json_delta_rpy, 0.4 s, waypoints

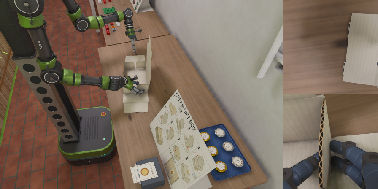R 504 -133 25, 72 -5 -69, -9 -100 -2, 0, tips 0 -10 144, 12 6 147, -12 4 145. L 503 310 83, 17 4 -98, -9 -99 -6, 126, tips 0 75 145, 12 -74 147, -12 -74 146. Base. Camera 427 -1092 1052, 5 67 -74, 99 -12 -4

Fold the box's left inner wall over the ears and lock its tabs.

{"right": {"position": {"x": -4.1, "y": 0.6, "z": -9.2}, "rotation": {"roll": 0.1, "pitch": 0.3, "yaw": 0.1}, "thumb": {"thumb_x": 0.0, "thumb_y": 12.0, "thumb_z": -5.4}, "index": {"index_x": 0.0, "index_y": -11.5, "index_z": -5.8}, "middle": {"middle_x": 0.0, "middle_y": -9.0, "middle_z": -3.3}}, "left": {"position": {"x": 7.0, "y": 22.6, "z": -14.0}, "rotation": {"roll": 4.0, "pitch": -2.0, "yaw": -0.3}, "thumb": {"thumb_x": 0.0, "thumb_y": 0.1, "thumb_z": -0.1}, "index": {"index_x": 0.0, "index_y": 0.1, "index_z": 0.1}, "middle": {"middle_x": 0.0, "middle_y": 0.1, "middle_z": 0.1}}, "base": {"forward": 0.1, "left": -0.1, "turn_left": 0.0}}
